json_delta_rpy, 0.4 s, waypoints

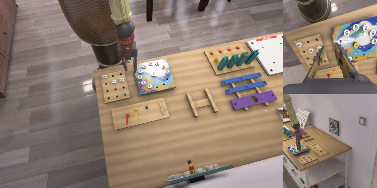R 350 -310 98, 1 1 -100, 94 35 1, 35. Base. Camera 617 -806 884, -18 41 -89, 94 34 -3

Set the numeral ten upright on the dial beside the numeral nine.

{"arm": {"position": {"x": -133.0, "y": -54.5, "z": -13.1}, "rotation": {"roll": -0.3, "pitch": 0.6, "yaw": -0.5}}, "base": {"forward": -0.2, "left": -0.1, "turn_left": 0.0}}
